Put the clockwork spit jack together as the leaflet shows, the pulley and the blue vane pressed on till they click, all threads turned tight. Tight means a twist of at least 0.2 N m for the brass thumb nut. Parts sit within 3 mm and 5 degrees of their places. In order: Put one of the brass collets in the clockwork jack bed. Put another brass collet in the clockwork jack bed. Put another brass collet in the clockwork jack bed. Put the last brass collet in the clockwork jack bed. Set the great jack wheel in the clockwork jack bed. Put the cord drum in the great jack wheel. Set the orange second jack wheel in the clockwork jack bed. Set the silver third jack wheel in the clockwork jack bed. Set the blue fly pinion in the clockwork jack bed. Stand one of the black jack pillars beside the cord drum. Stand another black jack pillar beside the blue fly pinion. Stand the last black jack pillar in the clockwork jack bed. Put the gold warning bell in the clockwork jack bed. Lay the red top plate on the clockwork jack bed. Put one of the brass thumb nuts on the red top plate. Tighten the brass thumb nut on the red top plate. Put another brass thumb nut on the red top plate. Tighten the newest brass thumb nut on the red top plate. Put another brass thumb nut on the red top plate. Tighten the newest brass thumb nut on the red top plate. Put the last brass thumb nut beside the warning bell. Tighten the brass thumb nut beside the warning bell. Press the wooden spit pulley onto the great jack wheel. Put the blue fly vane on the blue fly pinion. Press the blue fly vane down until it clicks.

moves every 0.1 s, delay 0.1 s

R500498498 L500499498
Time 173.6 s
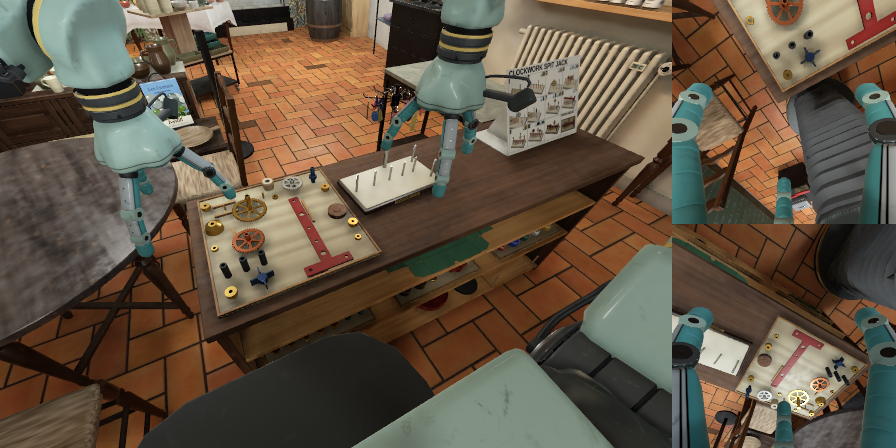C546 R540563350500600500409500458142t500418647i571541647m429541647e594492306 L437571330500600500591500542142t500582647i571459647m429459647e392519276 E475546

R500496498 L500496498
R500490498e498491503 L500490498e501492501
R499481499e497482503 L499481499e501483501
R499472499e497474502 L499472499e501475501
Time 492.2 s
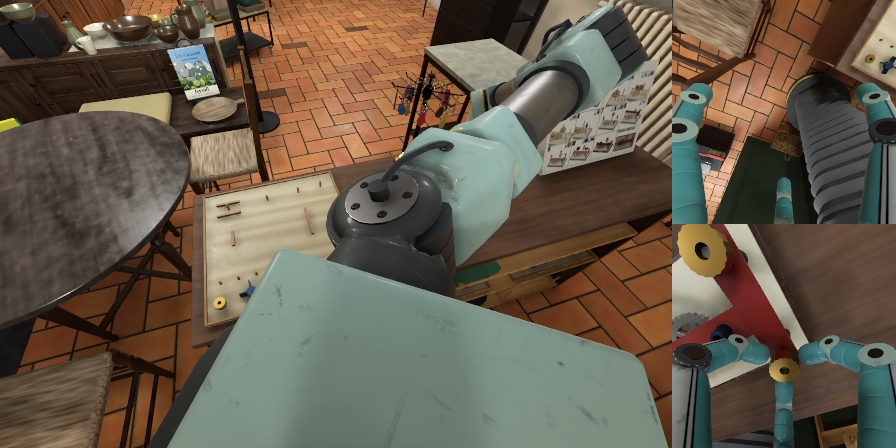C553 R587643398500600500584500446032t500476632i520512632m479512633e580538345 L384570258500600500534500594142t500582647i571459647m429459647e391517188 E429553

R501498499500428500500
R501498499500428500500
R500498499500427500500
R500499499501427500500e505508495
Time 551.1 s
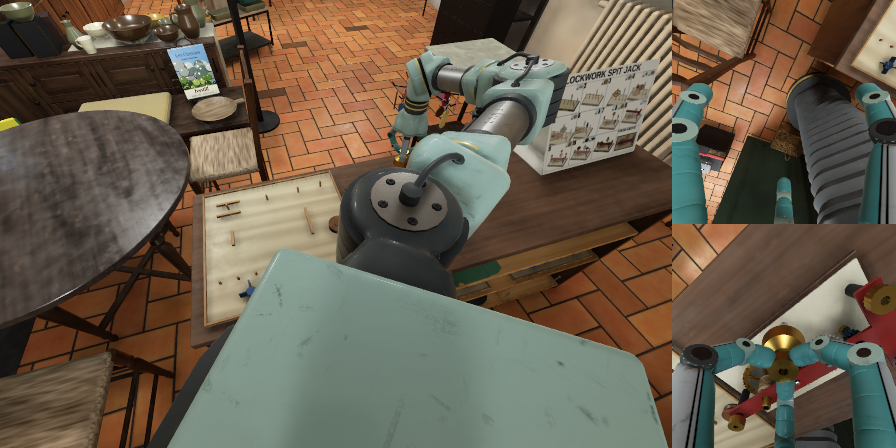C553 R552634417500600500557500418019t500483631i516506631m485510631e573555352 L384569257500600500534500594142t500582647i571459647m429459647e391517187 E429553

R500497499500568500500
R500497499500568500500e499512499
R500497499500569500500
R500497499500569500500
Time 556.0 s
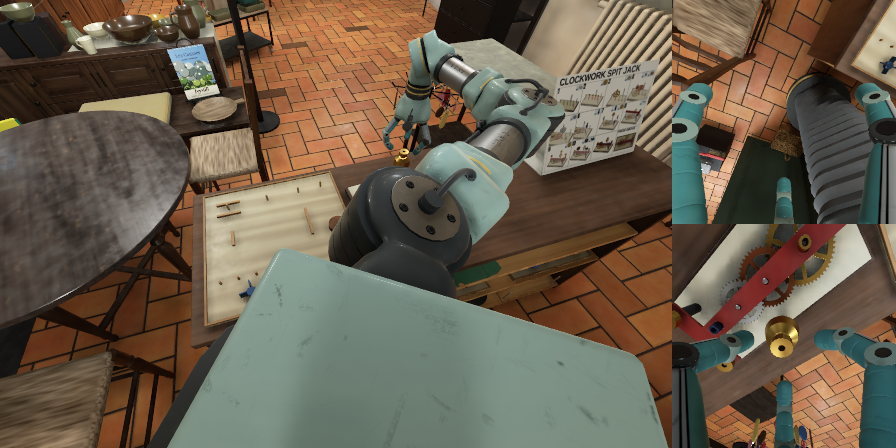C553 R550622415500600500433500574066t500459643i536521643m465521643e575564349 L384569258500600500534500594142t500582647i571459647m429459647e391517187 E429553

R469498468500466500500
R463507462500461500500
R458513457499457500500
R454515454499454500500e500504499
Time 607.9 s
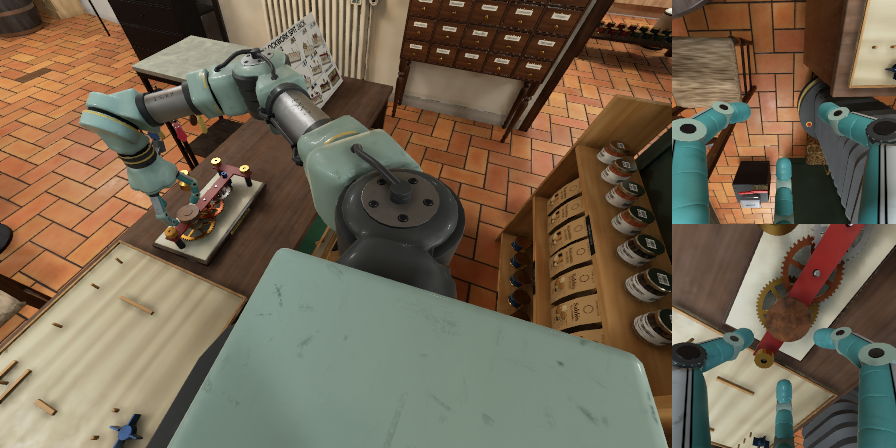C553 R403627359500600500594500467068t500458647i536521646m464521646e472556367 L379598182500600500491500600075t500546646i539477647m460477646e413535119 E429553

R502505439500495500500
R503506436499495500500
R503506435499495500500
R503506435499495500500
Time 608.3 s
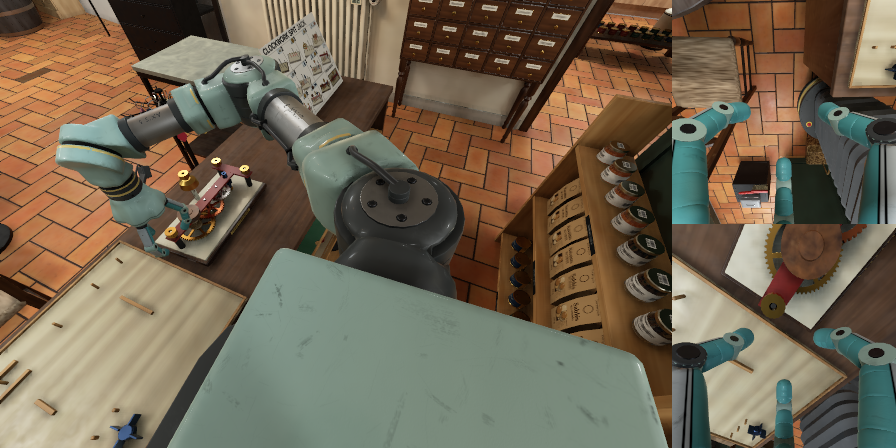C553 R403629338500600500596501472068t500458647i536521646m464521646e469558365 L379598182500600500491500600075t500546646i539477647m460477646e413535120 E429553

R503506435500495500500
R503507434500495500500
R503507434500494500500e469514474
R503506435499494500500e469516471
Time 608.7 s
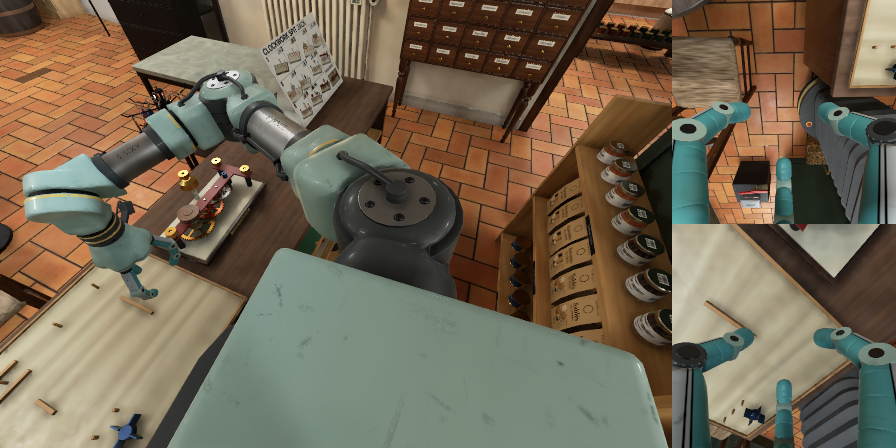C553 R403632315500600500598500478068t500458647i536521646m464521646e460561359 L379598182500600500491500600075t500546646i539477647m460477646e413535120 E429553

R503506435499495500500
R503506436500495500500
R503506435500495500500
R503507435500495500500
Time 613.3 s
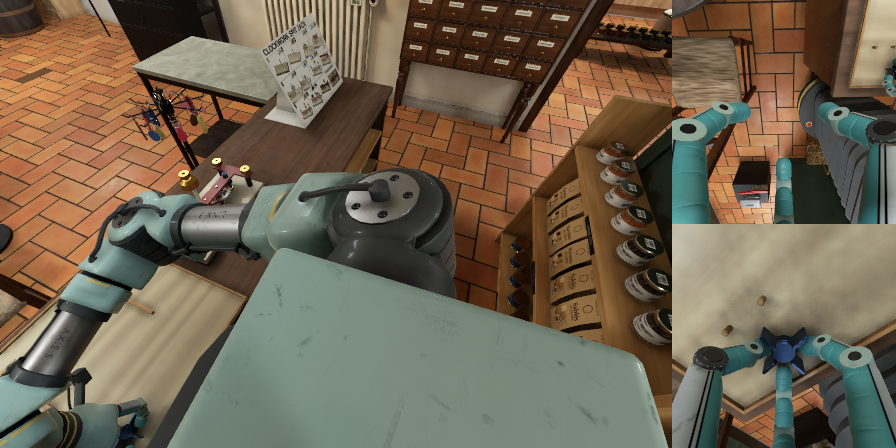C553 R405656250500600500600500495029t500479647i520512646m481511647e433583313 L379598182500600500491500600075t500546646i539477647m460477646e413535120 E429553

Rt500500499i500499500m504498500
Ri501500500m504497500
Rt500499500m504497500
Rm504497500
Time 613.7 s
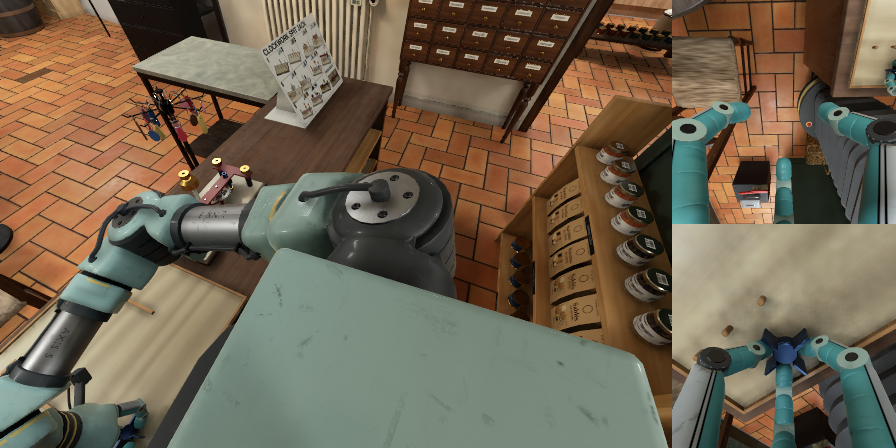C553 R405656250500600500600500495024t500480646i519512647m485509647e433583313 L379598182500600500491500600075t500546646i539477647m460477646e413535120 E429553

Rm505498500
Rm505498500
Rm505497500
Rt500505498i494496498m505497497
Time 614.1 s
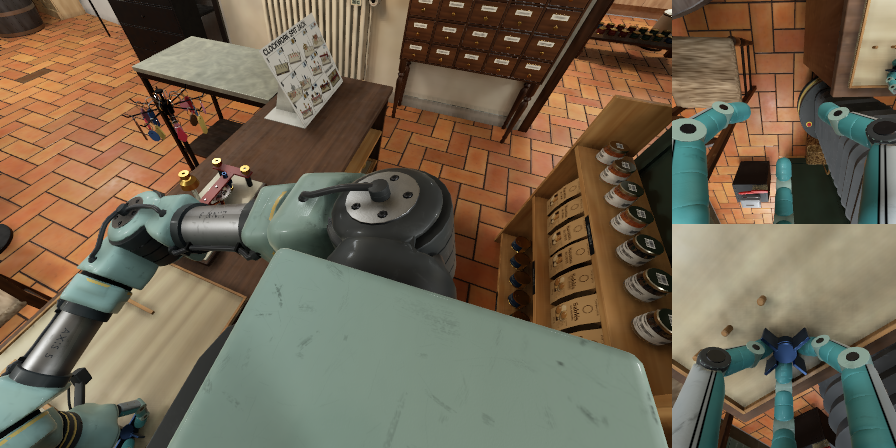C553 R405656250500600500600500495021t500480647i520512647m489506647e433583313 L379598182500600500491500600075t500546646i539477647m460477646e413535120 E429553

Rt500509496i490494495m508495494
R501497501
R501485501t500509497i489494495m509495495
R501471502t500510496i487492494m510495494
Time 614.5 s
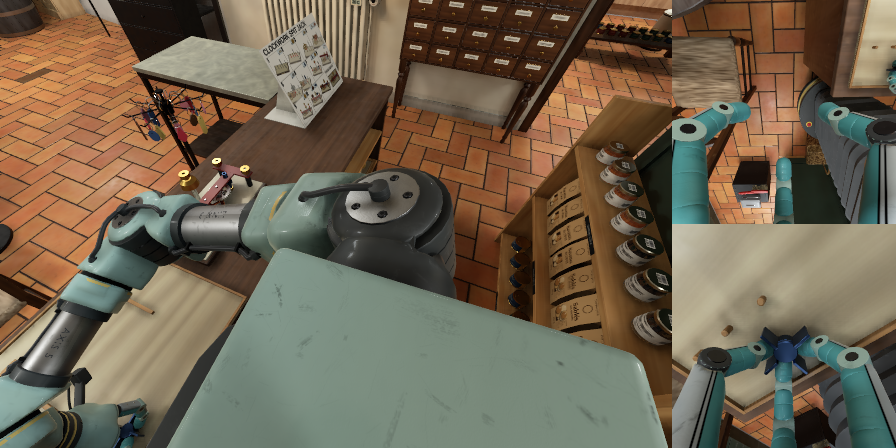C553 R405656250500600500600500495017t500481646i519511646m492504646e433583313 L379598182500600500491500600075t500546646i539477647m460477646e413535120 E429553

R502459504m511495493
R503456509t500511495i486490493m512494493
R503462520t500512494i484489491m513493491
R504470531t500514493i482488490m515493491
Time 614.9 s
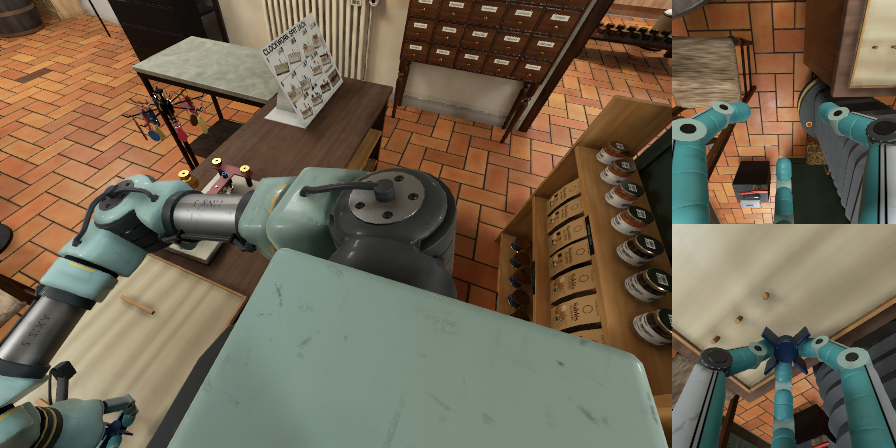C553 R405645251500600500600500495016t500482646i518511646m492504645e431576316 L379598182500600500491500600075t500546646i539477647m460477646e413535120 E429553

R505481544i481488489m515492490
R506488553
R506493561m515493491e526495549
R506493564
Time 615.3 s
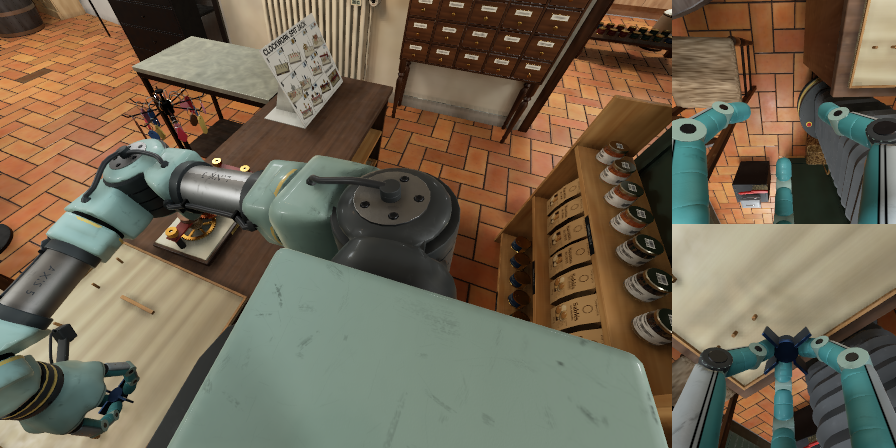C553 R406637264500600500600500495015t500483646i518512646m493503645e435569328 L379598182500600500491500600075t500546646i539477647m460477646e413535120 E429553

R506493566i481487489m514496492
R506493566
R506493566
R507494566500501500500i482485489m514498493
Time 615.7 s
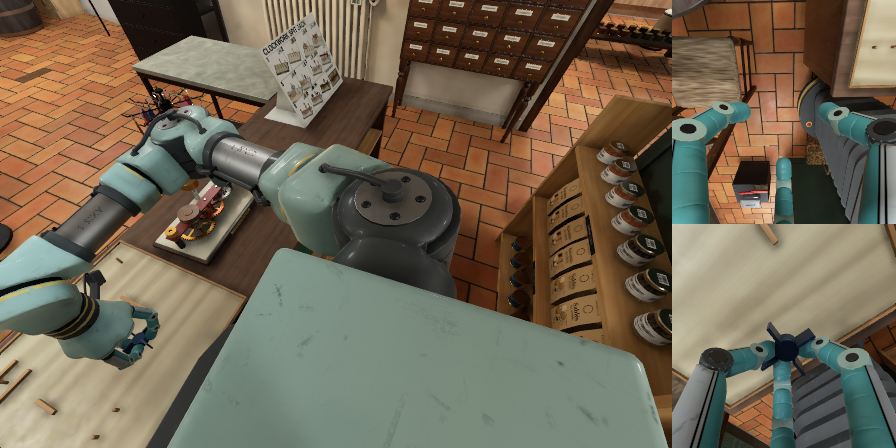C553 R408635286500600500600500495013t500484645i518512646m494501644e446566345 L379598182500600500491500600075t500546646i539477647m460477646e413535120 E429553

R507494567
R507494567
R507493567m514499493
R506493567
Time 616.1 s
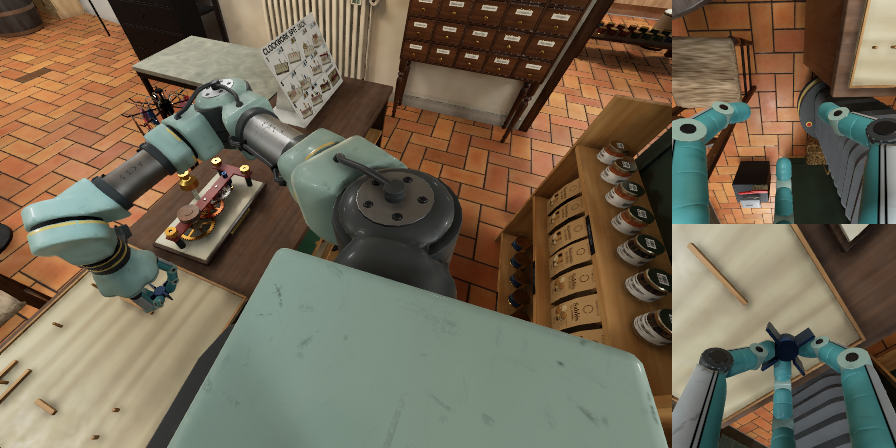C553 R410633309500600500600500494013t500484645i518512646m494502644e460563358 L379598182500600500491500600075t500546646i539477647m460477646e413535120 E429553

R506494567
R506494566
R507494566
R507493566i482485489m513500494
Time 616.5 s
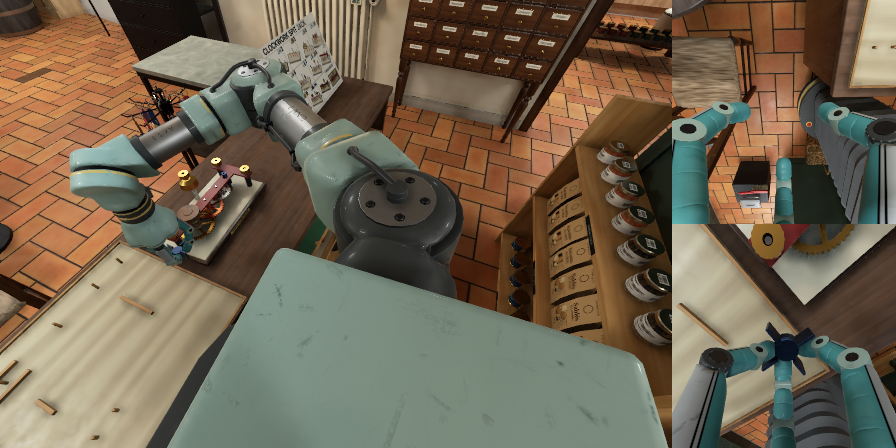C553 R412632333500600500600500494013t500484645i518512646m494502644e472559366 L379598182500600500491500600075t500546646i539477647m460477646e413535120 E429553

R507493566
R506493566
R506493566
R506493566
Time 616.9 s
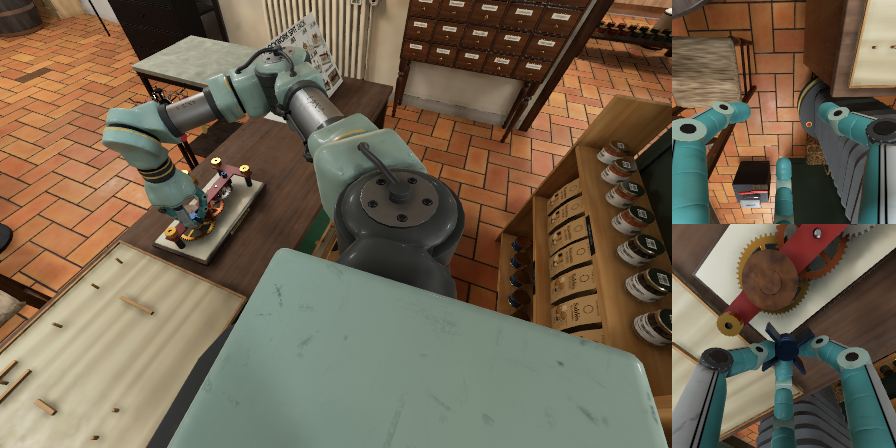C553 R414630356500600499600500494013t500484645i519511646m494503644e482556371 L379598182500600500491500600075t500546646i539477647m460477646e413535119 E429553

R506493566
R506493565
R507493564i481485488m513501494
R507494561
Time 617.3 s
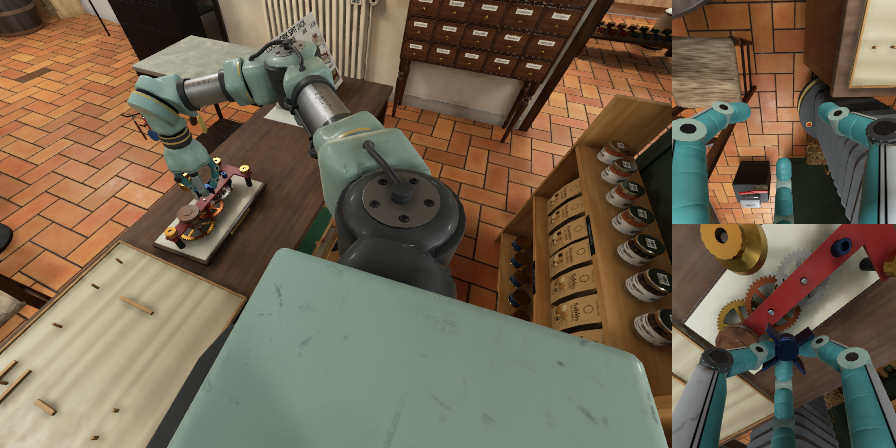C553 R416628379500600499600500494013t500484645i519511646m494503644e485555372 L379598182500600500491500600075t500546646i539477647m460477646e413535119 E429553

R506497553
R504501542
R503509528i481484488m509495495
R502516517
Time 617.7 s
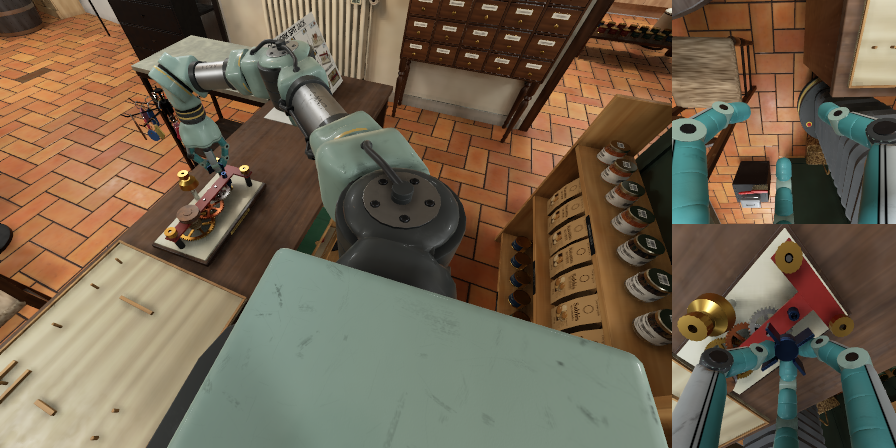C553 R418627398500600499600500494014t500484645i518511646m497507644e482555370 L379598182500600500491500600075t500546646i539477647m460477646e413535119 E429553

R502514508
hold
Rm508494495
hold
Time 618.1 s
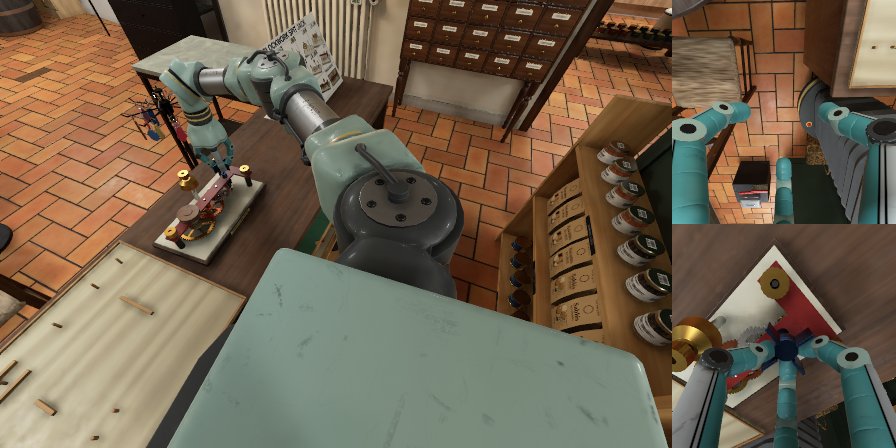C553 R418632403500600499600500495014t500484645i518511646m497507645e479558369 L379598182500600500491500600075t500546646i539477647m460477646e413535119 E429553

hold
hold
hold
R500498498t501514493i481485487m507494495
hold
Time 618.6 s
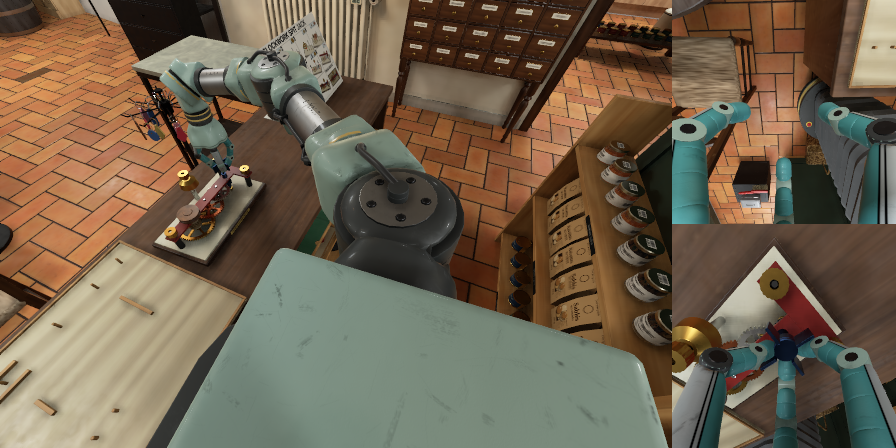C553 R418632403500600500600500494014t500483646i518511646m496506645e479558369 L379598182500600500491500600075t500546646i539477647m460477646e413535119 E429553

hold
R501498498
hold
Rt501514493m507494496
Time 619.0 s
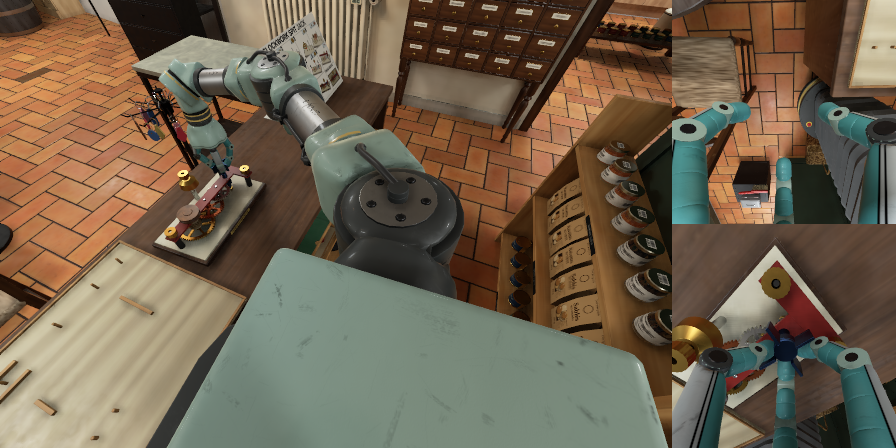C553 R418632402500600500600500494013t500483646i517511645m496505645e479558369 L379598182500600500491500600075t500546646i539477647m460477646e413535119 E429553

R502499499501500501500
R502503496504500502500
R503508494507500504500
R503510494507501503500
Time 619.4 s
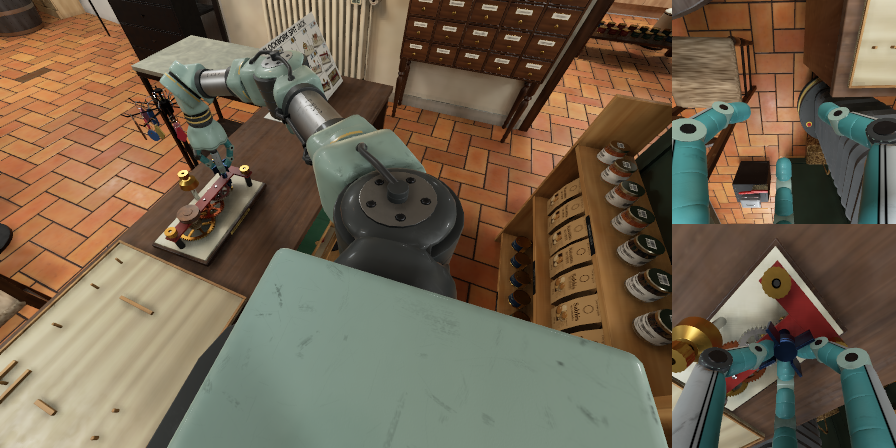C553 R418633402499600502600501494013t500483646i517511645m495505645e480558370 L379598182500600500491500600075t500546646i539477647m460477646e413535119 E429553

R502510496t501514493m506493495
R501509498501500501500
R500510499
hold
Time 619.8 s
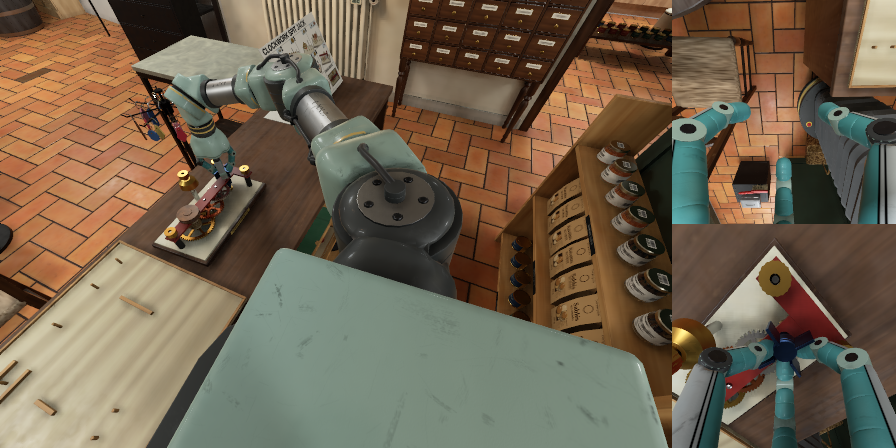C553 R418637401497600507600504494013t500482646i516511645m495504645e484560371 L379597182500600500491500600075t500546646i539477647m460477646e413535119 E429553

hold
R501499499
hold
Rt501515492i483484488
Rt501512494i487489492m505495497
Rt500504498i495496498m502498499
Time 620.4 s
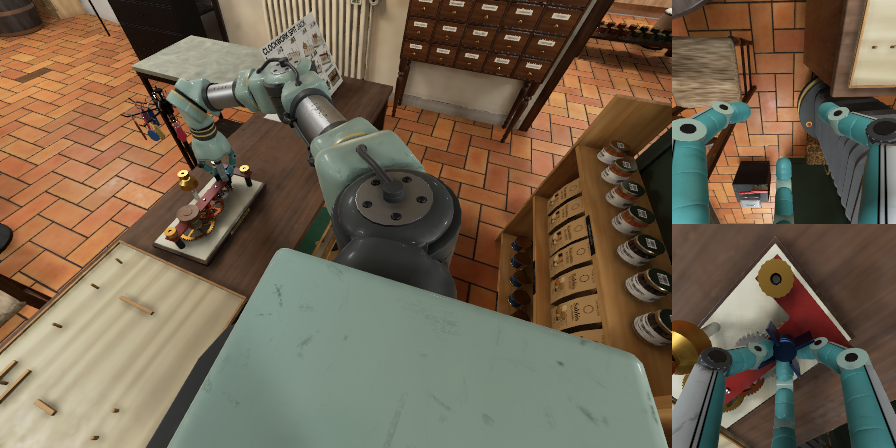C553 R418639401496600507600504494013t500482646i516511645m495504645e483561371 L379598182500600500491500600075t500546646i539477647m460477646e413535119 E429553

Rt500499500i501500500m499500500
Rt500498500i502501500m498501500
Rt500497500i503501500m497502500
Ri502501500
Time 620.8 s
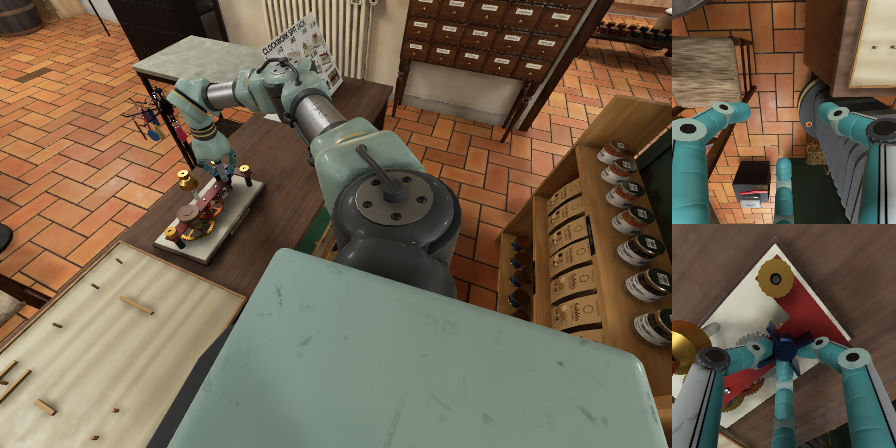C553 R418639401496600507600504494017t500480646i518512645m493505645e483561371 L379598182500600500491500600075t500546646i539477647m460477646e413535119 E429553

hold
Rt500501500
R501497499t500501500m491505500
R501492499500502500500t500500501i500499501m490505501
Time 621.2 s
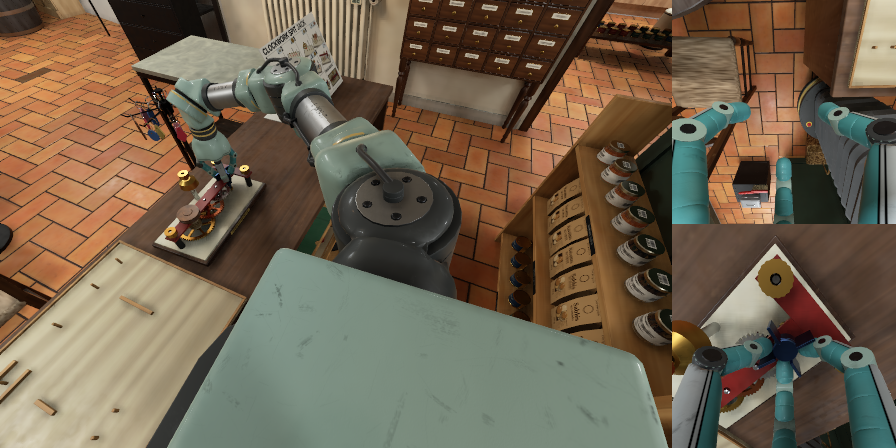C553 R418639401496600507600504494021t500479646i520513646m491506645e483561371 L379598182500600500491500600075t500546646i539477647m460477646e413535119 E429553

R501487500498506499500t500499500i499498501
R500484501495513498500t500499500
R499485502493519498500
R499489502494516498500
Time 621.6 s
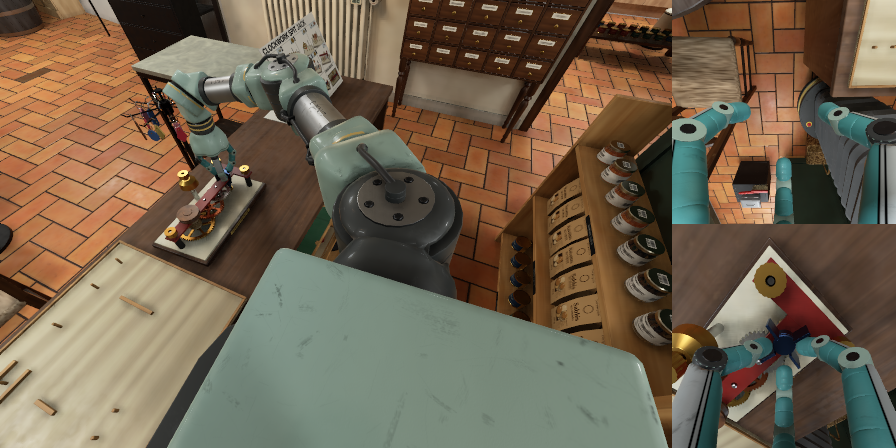C553 R418635402498600504599502485028t500478646i519511647m482511646e482560371 L379598182500600500491500600075t500546646i539477647m460477646e413535119 E429553

hold
Ri501500500
Rm499500500
hold
hold
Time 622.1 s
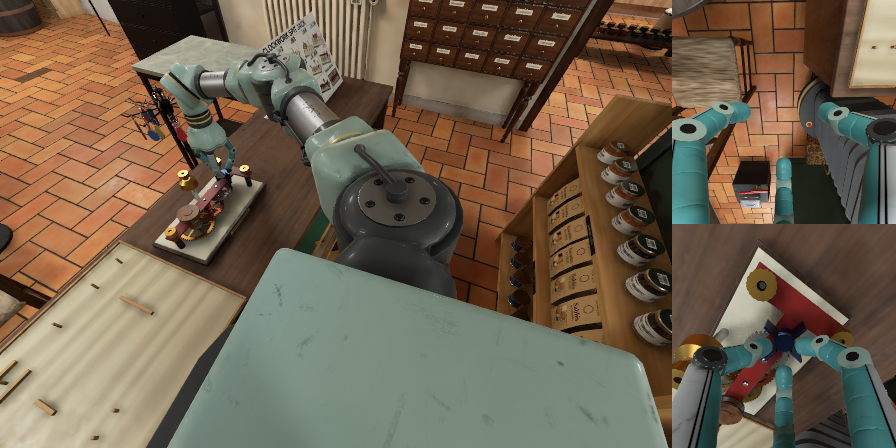C553 R418633402500600499597500474028t500478646i519511647m481511646e479559369 L379598182500600500491500600075t500546646i539477647m460477646e413535119 E429553

hold
Rt500505500i496498500m504498500
hold
Rt500505500i496498500
Rt500504500i496497500m504498500
Rt500501500i499499500m501500500
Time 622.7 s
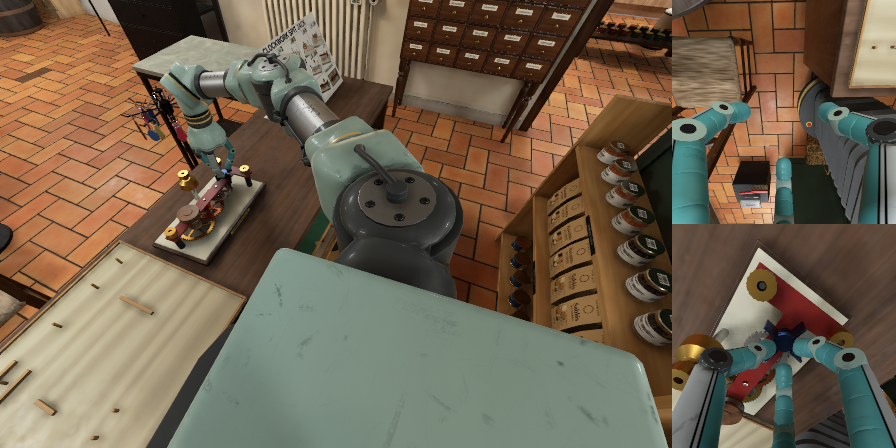C553 R418633402500600500597500474020t500483646i516509647m484509646e479559369 L379598182500600500491500600075t500546646i539477647m460477646e413535119 E429553

Rt500507497i490494495m509494496
Rt500501500i498499500m502498500
Rt500506497i492496496m507496496
Rt500511495i486492492m513492492
